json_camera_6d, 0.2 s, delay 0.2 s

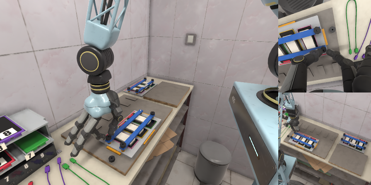R -122 151 533, 1 90 43, -76 28 -58, 10, tips 0 -18 176, 30 124 157, 0 15 178, -30 125 157. Camera 447, 1 -90 -43
{"arm": {"position": [-0.122, 0.151, 0.533], "rotation": [0.650, 0.326, -0.687, -0.760, 0.285, -0.584], "gripper": 0.010, "thumb": [0.000, -0.018, 0.176], "index": [0.030, 0.124, 0.157], "middle": [0.000, 0.015, 0.178], "ring": [-0.030, 0.125, 0.157]}}

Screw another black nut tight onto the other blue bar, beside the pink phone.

{"arm": {"position": [-0.119, 0.152, 0.533], "rotation": [1.000, -0.008, -0.004, -0.001, 0.434, -0.901], "gripper": 0.010, "thumb": [0.000, -0.018, 0.176], "index": [0.030, 0.124, 0.157], "middle": [0.000, 0.016, 0.178], "ring": [-0.030, 0.125, 0.157]}}
